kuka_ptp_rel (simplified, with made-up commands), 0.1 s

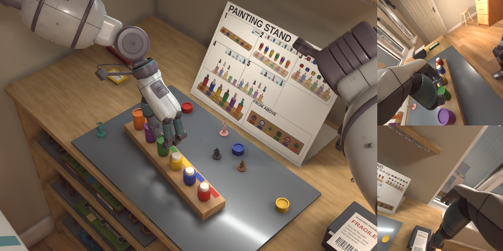R joints 105 55 -92 115 54 -74 72, 704 -207 401, 12 1 -99, 99 -10 12, 119, tips 21 -14 152, 30 130 154, 6 130 155. L joints 95 60 -115 102 118 -39 -63, 572 240 100, 1 0 -100, -10 99 0, 22, tips 21 -38 153, 34 -81 154, 8 -80 154. Torso joints 561. Camera 55 -473 997, 46 55 -70, 76 -64 0

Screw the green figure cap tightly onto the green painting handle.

R: PTP_REL {A1 0.09, A2 0.05, A3 0.05, A4 0.04, A5 0.03, A6 -0.03, A7 -0.03}
L: PTP_REL {A1 -0.08, A2 -2.27, A3 0.55, A4 -2.78, A5 2.14, A6 -6.55, A7 -8.96}
L: GRIP(7.2)
